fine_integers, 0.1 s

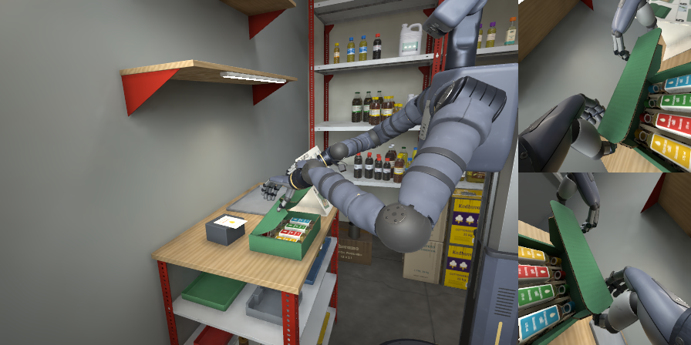R 555 -72 191, 48 -3 -88, 72 58 37, 43, tips 15 19 124, 21 77 125, 4 77 125, -13 77 122, -28 79 109. L 568 142 193, 48 -1 -88, -66 65 -37, 43, tips 15 -18 125, 21 -77 126, 4 -76 126, -12 -77 122, -27 -79 109. Base. Camera 247 995 536, 39 -89 -25, -92 -39 -5
55475,-7208,19055,12312,23664,2737,4250,1517,1918,12383,2093,7669,12509,430,7668,12498,-1264,7679,12168,-2761,7924,10922,56786,14207,19319,-11135,24390,-2980,4286,1533,-1845,12456,2099,-7667,12560,382,-7596,12559,-1240,-7697,12155,-2747,-7907,10930,0,0,0

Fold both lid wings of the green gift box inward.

53102,-6943,16224,11937,22856,3320,4062,2019,2035,12388,2092,7675,12529,429,7651,12494,-1265,7650,12188,-2765,7910,10923,54432,14148,16487,-10786,23553,-3583,2815,2033,-2244,12456,2097,-7665,12562,382,-7591,12563,-1241,-7734,12154,-2730,-7838,10928,-5,1,3
